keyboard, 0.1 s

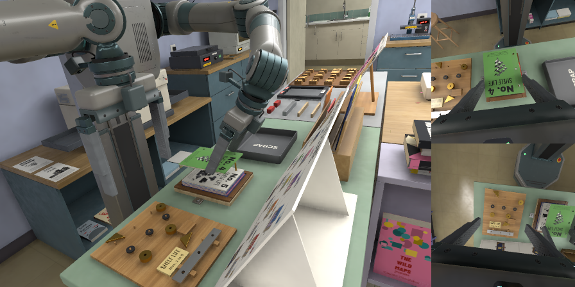R -172 245 446, 0 100 0, 54 0 84, 128. L -20 338 631, -43 87 25, 50 0 86, 107. Camera 431, -5 42 90, 99 11 0

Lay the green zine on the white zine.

L> f2 x10
